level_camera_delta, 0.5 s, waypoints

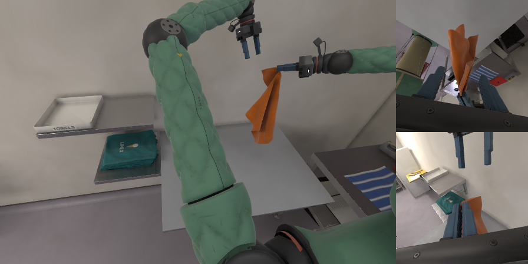R 361 322 773, -88 28 37, 39 1 92, 4. L 257 295 866, 32 90 -29, 81 -10 58, 61. Base. Camera 966, 1 67 74, 100 -2 0

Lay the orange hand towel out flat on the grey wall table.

R501500500500500500496 L500500500 B500500500
